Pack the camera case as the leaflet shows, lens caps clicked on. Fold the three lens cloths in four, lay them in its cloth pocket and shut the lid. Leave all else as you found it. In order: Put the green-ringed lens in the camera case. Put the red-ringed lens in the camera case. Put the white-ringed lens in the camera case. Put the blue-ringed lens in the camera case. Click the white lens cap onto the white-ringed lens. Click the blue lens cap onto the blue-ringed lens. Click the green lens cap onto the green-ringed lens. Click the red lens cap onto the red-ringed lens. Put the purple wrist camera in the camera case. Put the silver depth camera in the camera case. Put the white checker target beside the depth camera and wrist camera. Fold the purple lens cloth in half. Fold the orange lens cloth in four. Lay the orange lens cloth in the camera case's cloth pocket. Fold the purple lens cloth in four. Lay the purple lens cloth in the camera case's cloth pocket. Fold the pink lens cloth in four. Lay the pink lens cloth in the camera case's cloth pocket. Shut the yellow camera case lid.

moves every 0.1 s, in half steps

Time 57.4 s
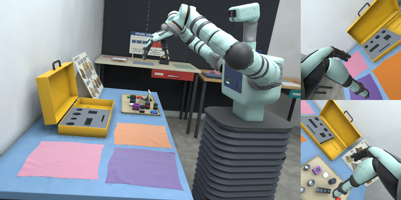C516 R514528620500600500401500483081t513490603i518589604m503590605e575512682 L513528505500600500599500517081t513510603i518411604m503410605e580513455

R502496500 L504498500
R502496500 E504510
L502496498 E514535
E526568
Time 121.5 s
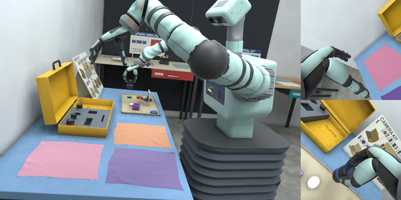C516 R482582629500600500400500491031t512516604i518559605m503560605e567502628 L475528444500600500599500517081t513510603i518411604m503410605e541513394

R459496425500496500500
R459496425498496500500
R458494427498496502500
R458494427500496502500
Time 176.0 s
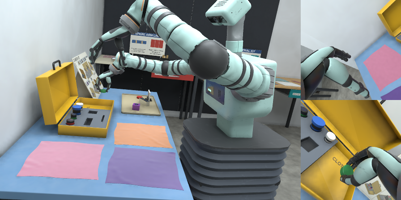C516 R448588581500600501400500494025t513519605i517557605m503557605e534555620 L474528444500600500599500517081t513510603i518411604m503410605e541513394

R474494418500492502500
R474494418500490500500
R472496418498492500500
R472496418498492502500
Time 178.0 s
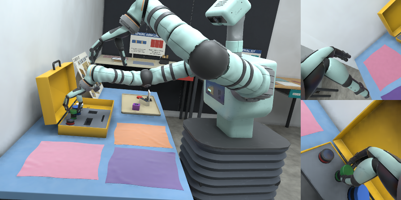C516 R425600522500600501404500473025t513519605i517557605m503557605e506563574 L475528444500600500599500517081t513510603i518411604m503410605e541513394

hold
hold
hold
R504496503
hold
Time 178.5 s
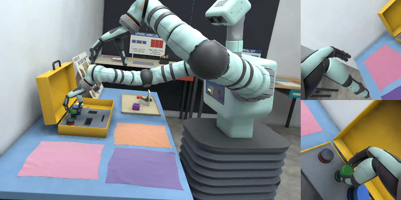C516 R425600522500600500404500473025t513519605i517557605m503557606e506563574 L475528444500600500599500517081t513510603i518411604m503410605e541513394

hold
hold
R502498500
hold
R504500501
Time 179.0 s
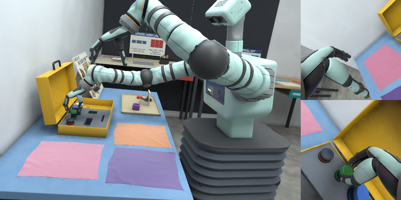C516 R425600522500600500404500473025t513519605i517557605m503557606e506563574 L475528444500600500599500517081t513510603i518411604m503410605e541513394

R504502503502500500500
R504502503
R504502501502500502500
R504502501
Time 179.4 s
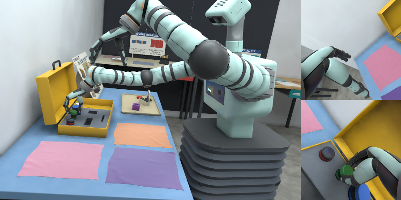C516 R426601523499600502404499473025t513519605i517557605m503557606e507564574 L475528444500600500599500517081t513510603i518411604m503410605e541513394

R502502500502500500500
R502502500
R502502500
R504504501
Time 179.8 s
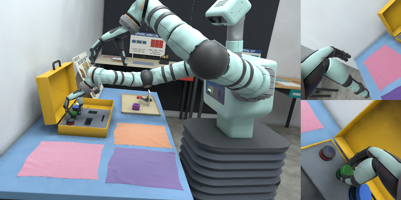C516 R426602523499600503404500473025t513519605i517557605m503557606e507564574 L475528444500600500599500517081t513510603i518411604m503410605e541513394

R504504501
R502502500
R502502500
R502502500
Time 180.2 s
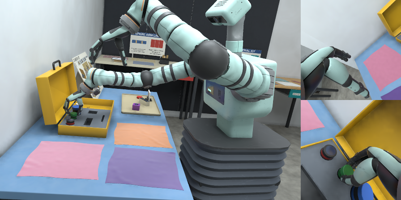C516 R426603523499600502404500473025t513519605i517557605m503557606e507564574 L475528444500600500599500517081t513510603i518411604m503410605e541513394

R502504500
R502506500
hold
R502498500
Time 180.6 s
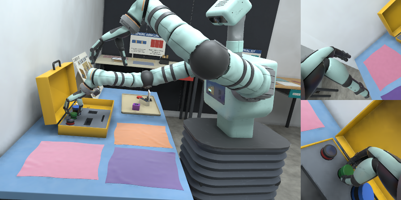C516 R426604523499600503404500473025t512519604i517557605m503557606e507565574 L475528444500600500599500517081t513510603i518411604m503410605e541513394

hold
hold
hold
hold
hold
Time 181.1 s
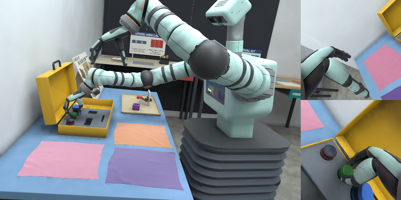C516 R426603523499600503404500473025t512519605i517557605m503557606e507564574 L475528444500600500599500517081t513510603i518411604m503410605e541513394

Rt502526492i499484495m501490496
R504504503t503531488i499480493m501488495
R504508503t503532487i500480492
R502510502
R502510500i499479492
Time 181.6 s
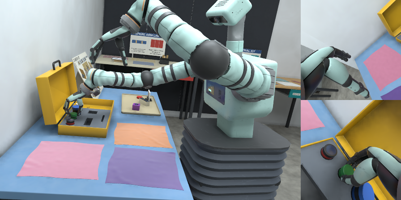C516 R426604523499600502404499473024t512520604i519556605m504557605e507565574 L475528444500600500599500517081t513510603i518411604m503410605e541513394

hold
R502510500i499480493
R502512502
hold
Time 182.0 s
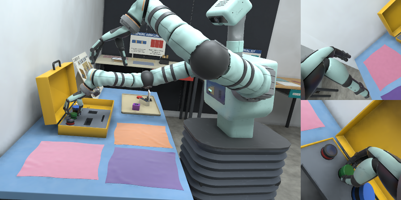C516 R426604523499600502404499473024t512519604i519556605m504557605e507565573 L475528444500600500599500517081t513510603i518411604m503410605e541513394

hold
hold
R502512502
hold
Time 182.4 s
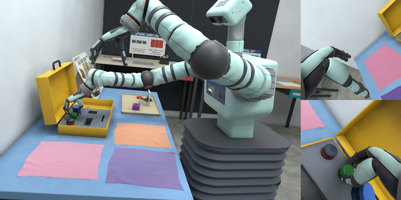C516 R426604523499600502404499473024t512519604i520555605m504557605e507565573 L475528444500600500599500517081t513510603i518411604m503410605e541513394

hold
hold
Rt505532488
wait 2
R502502502t504523493i497486495m500492497
R502504500t501507499i499496499m500497499
R502504500t500499500i501500500m500501500
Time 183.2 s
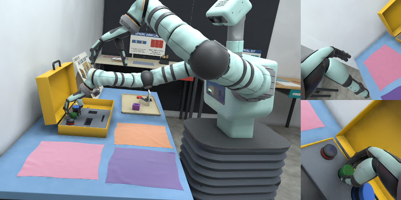C516 R425604522499600502404500473025t512518604i519556605m504557605e507565573 L475528444500600500599500517081t513510603i518411604m503410605e541513394

R504500503t500499500i501501500
Rt500499499i501502500m500502500
R504498501t500499500i500502500m500502500
Rt500495500i500506500m500507500
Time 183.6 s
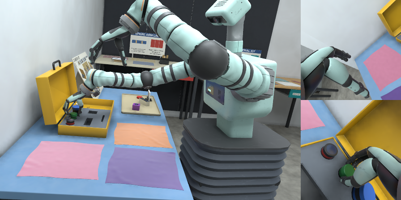C516 R426605523499600503404500473030t512516604i520558605m504559605e507565574 L475528444500600500599500517081t513510603i518411604m503410605e541513394

Rt500492500i499511500m500510500
Rt501494500i498509500m500508500
Rm500504500
Rt501500500
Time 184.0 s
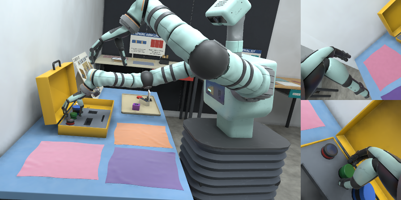C516 R426605523499600503404500473046t513510604i518568605m504569605e507565574 L475528444500600500599500517081t513510603i518411604m503410605e541513394

hold
R502494500t500498500i499502500m500502500
R502484500t500495500i499506500m500505500
R504472501498500500500
R504456501
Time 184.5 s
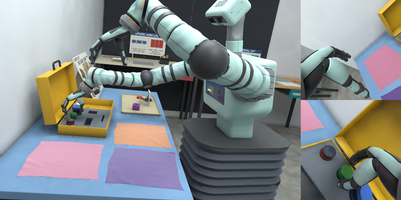C516 R426602523499600502404500473054t513506604i518573605m504573605e507564574 L475528444500600500599500517081t513510603i518411604m503410605e541513394

R504444503498502500500
R508438514496502499500
R512440523496504499500
R521456542498510498500
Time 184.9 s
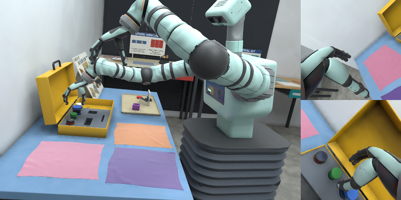C516 R427591524499600500403499474056t513505604i517574605m504574605e506560578 L475528444500600500599500517081t513510603i518411604m503410605e541513394

R530474558500518498500
R536488572500520500500
R539496578500520500500
R540500581500522498500
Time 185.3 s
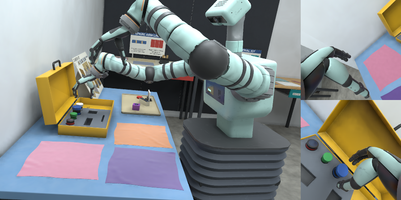C516 R433586538499600499401499487056t513505604i517574605m504574605e512561592 L475528444500600500599500517081t513510603i518411604m503410605e541513394

R540498581500522498500
R541498579500522498500
R539500578500522498500
R539500578500522498500
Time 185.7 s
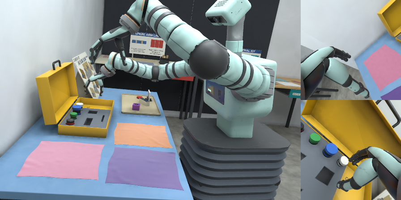C516 R443586557499600499400499506056t513505604i517574605m504574605e520560605 L475528444500600500599500517081t513510603i518411604m503410605e541513394

R540498581500522498500
R540498581500522498500
R539500578500522498500
R539500578500522498500
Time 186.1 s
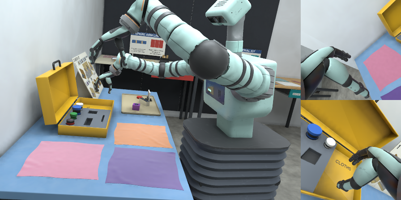C516 R451586575500600499403500522056t513505604i517574605m504574605e531557618 L475528444500600500599500517081t513510603i518411604m503410605e541513394

R541498579502522498500
R541496579502520500500
R539498578500520500500
R538498580500522498500
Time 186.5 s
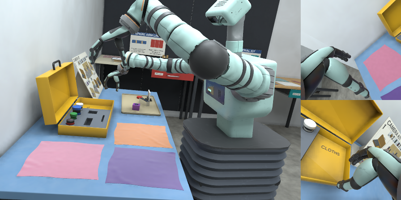C516 R459586591499600499407499536056t513505604i517574605m504574605e544550627 L475528444500600500599500517081t513510603i518411604m503410605e541513394

R539498578500522498500
R539498576500522498500
R541496577502522498500
R541496579502522500500
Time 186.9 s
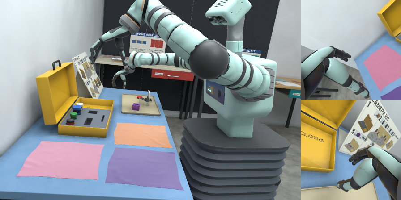C516 R468587610500600499415500553056t513505604i517574605m504574605e555539633 L475528444500600500599500517081t513510603i518411604m503410605e541513394

R541496579500522500500e544466514
R541496579500522498500e543486510 Le498500502
R541498579502522498500e543506510 Le498500502
R541500577502522500500
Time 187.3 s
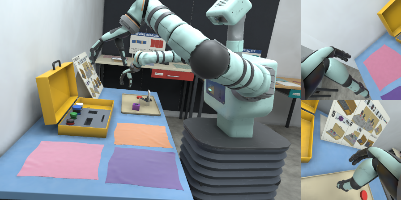C516 R476587626500600499424501565056t513505604i517574605m504574605e566535636 L475528444500600500599500517081t513510603i518411604m503410605e541513394

R539496576502522500500
R541498577502522498500
R541498579502522498500
R541498579502520498500
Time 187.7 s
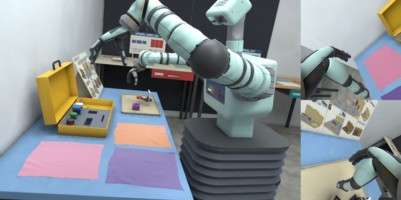C516 R486587646500600499437500578056t513505604i517574605m504574605e575540637 L475528444500600500599500517081t513510603i518411604m503410605e541513394

R541498577500522500500
R539498576500522500500
R537502574502522498500
R533514563502520498500
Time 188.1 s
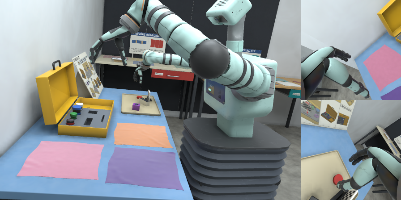C516 R494587663500600499451501587056t513505604i517574605m504574605e581543637 L475528444500600500599500517081t513510603i518411604m503410605e541513394

R528528550502516500500
R519546530502510500500
R512562514
R505562505
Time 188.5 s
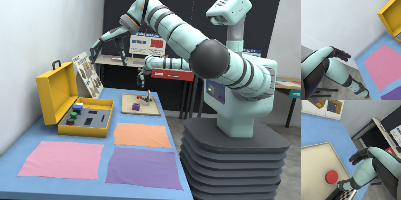C516 R498598671500600500458500591056t513505604i517574605m504574605e582548637 L475528444500600500599500517081t513510603i518411604m503410605e541513394

R502554500
R502540498
R503528496
R503514496
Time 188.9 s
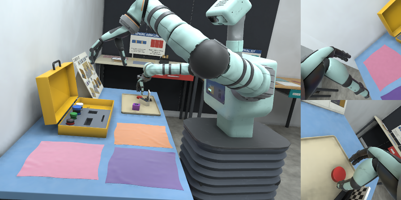C516 R498607671500600500458500591056t513505604i517574605m504574605e581553636 L475528444500600500599500517081t513510603i518411604m503410605e541513394

R502500498
hold
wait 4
R503494496
hold
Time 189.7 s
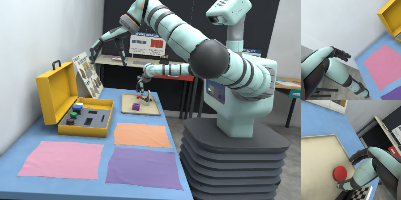C516 R498609671500600500458500591056t513505604i517574605m504574605e581553636 L475528444500600500599500517081t513510603i518411604m503410605e541513394

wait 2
R502498498
R500502498
R500506498
R502506500
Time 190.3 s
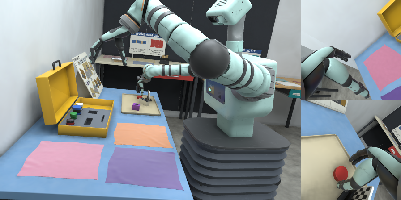C516 R498610671500600500458500591056t513505604i517574605m504574605e581554635 L475528444500600500599500517081t513510603i518411604m503410605e541513394

R502506500
R502508498500498500500
R502508498
R500506498
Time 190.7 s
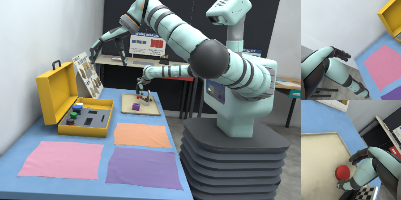C516 R498612671500600500457500590056t513505604i517574605m504574605e581555635 L475528444500600500599500517081t513510603i518411604m503410605e541513394

R500506498
R502506500
R502506500
R500508498
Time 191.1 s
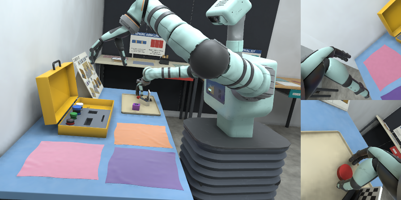C516 R498615671500600500457500590056t513505604i517574605m504574605e580556635 L475528444500600500599500517081t513510603i518411604m503410605e541513394

R500506498
R502504500
hold
R502498498
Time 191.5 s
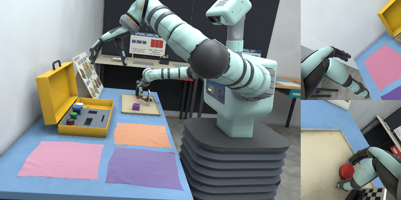C516 R497616671500600500457500590056t513505604i517574605m504574605e580557634 L475528444500600500599500517081t513510603i518411604m503410605e541513394

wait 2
Rt500504500i500498500m500498500
Rt500507500i500495500m500495500
Ri500495500
Rt500505500i500495500m500495500
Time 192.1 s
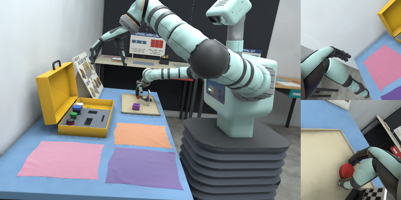C516 R497617671500600500457500590047t513510604i517570605m504570605e580558634 L475528444500600500599500517081t513510603i518411604m503410605e541513394

Rt500504500i500495500m500495500
Rt500504500i500495500m500495500
Ri500495500m500495500
Rt500504500i500495500m500495500
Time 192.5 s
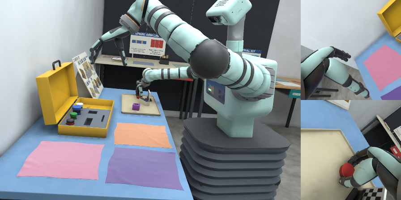C516 R497617671500600500457500590039t513514604i517565605m504565605e580558634 L475528444500600500599500517081t513510603i518411604m503410605e541513394

Rt500499500i500495500m500501500
Ri500498500
Rt500507499i500497499m500497499
Rt501516497i500492498m500494499
Rt501513498i500493499m500495499
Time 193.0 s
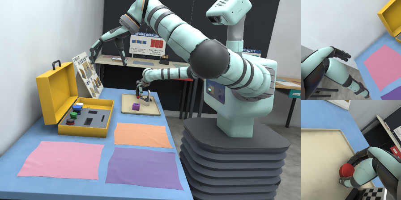C516 R497617671500600500457500590035t513515604i518562605m504563605e580558634 L475528444500600500599500517081t513510603i518411604m503410605e541513394

Rt501513498i500493499
Rt501513498i500492499m500495499
Rt501514497i500491498m500494499
hold
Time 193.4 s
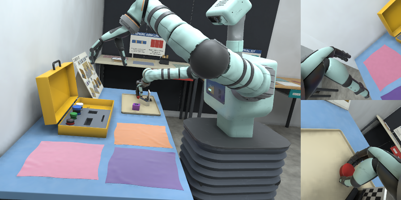C516 R497617671500600500457500590034t513516604i518561605m503563605e580558634 L475528444500600500599500517081t513510603i518411604m503410605e541513394

R502494498
R502484498
R502472498
R502456498
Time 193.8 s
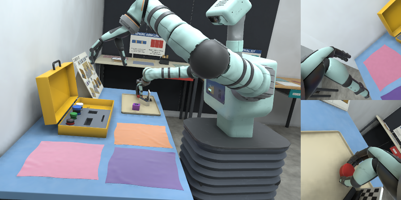C516 R497614671500600500457500590034t513516604i518561605m503563605e580556635 L475528444500600500599500517081t513510603i518411604m503410605e541513394

R502442498
R502428498
R503416496
R499418492t501516497i499491498m500493498
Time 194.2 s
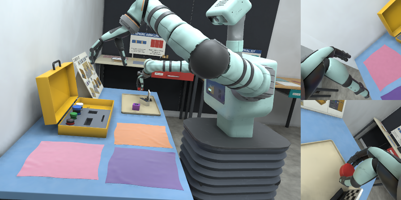C516 R498599671500600500457500590034t513516604i518561605m503563605e582548636 L475528444500600500599500517081t513510603i518411604m503410605e541513394

R495426483t501518496i499489498
R490444468500494500500t501520495i499488497m500492498
R483464450500486500500
R475480435500482500500t501518496i499490498m501493498
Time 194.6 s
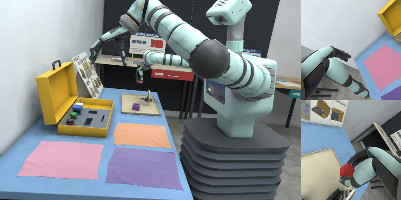C516 R495587664500600500452500588033t513516604i518561605m503563605e581543637 L475528444500600500599500517081t513510603i518411604m503410605e541513394

R471490424500480500500t501515497i499492498m501494498
R470496419500480500500
R468496419500480500500t501517496i500490498m500493498
R468496419498480500500t501519496i500489498
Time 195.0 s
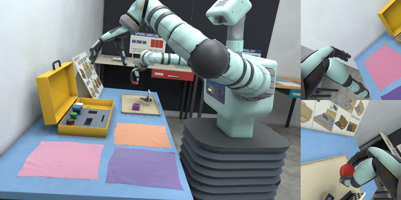C516 R488586649500600501441499581034t513516604i517561605m503563605e576540637 L475528444500600500599500517081t513510603i518411604m503410605e541513394

R468496417498480500500t501520495i500488497m500492498
R470496417498480500500m501492498
R470494419498480502500
R468494419498480502500e449462489
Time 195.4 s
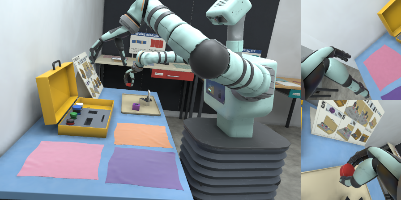C516 R480587631501600501429500571033t513516604i518561605m503563605e568535636 L475528444500600500599500517081t513510603i518411604m503410605e541513394

R468496419500482500500e444462486
R470496421500482500500
R470494421498480502500
R470496417498480502500
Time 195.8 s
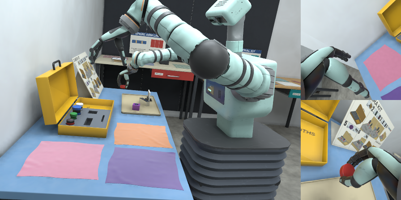C516 R473586614501600501420500560033t513516604i518560605m504563605e556532634 L474528444500600500599500517081t513510603i518411604m503410605e541513394

R468496417498480502500
R468496417498478502500
R468496419500480500500
R468496419500480500500
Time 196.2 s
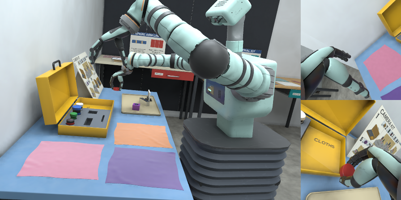C516 R464586593501600501411500545033t513516604i518560605m504563605e544545629 L475528444500600500599500517081t513510603i518411604m503410605e541513394

R470496417498480502500
R470496417498480502500t503520495
R470496419500480502500
R470496421500480502500
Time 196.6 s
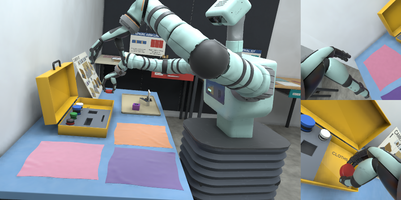C516 R456586575500600500405500531033t513516604i518560605m504563605e532553620 L475528444500600500599500517081t513510603i518411604m503410605e541513394

R470496419500480500500
R470498419500482500500
R470496419500482502500
R470496421498480502500
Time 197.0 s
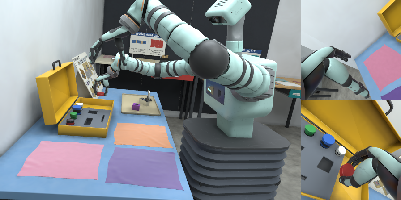C516 R449586557501600501401501517033t514516604i518561605m504563605e521557608 L475528444500600500599500517081t513510603i518411604m503410605e541513394

R470496419498480502500
R470498421500480502500
R470496421500480502500
R470496421500482502500
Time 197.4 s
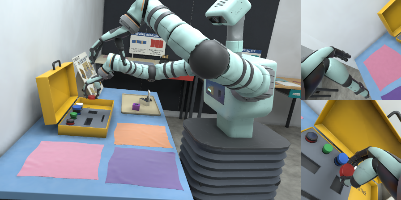C516 R441586539501600501400501501033t514516604i518561605m504563605e512559594 L475528444500600500599500517081t513510603i518411604m503410605e541512394

R470496421500482502500
R470498421498480502500
R470498421498480502500
R469498423500482502500
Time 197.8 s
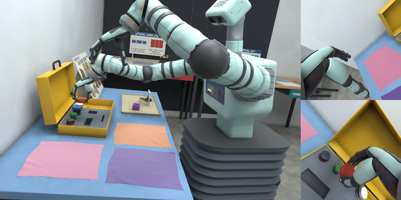C516 R433586521501600501401501486033t514516604i518561605m504563605e506558578 L475528444500600500599500517081t513510603i518411604m503410605e541512394

R471500426500482502500
R477514437498484502500t500520495
R482532454498488502500
R490544478
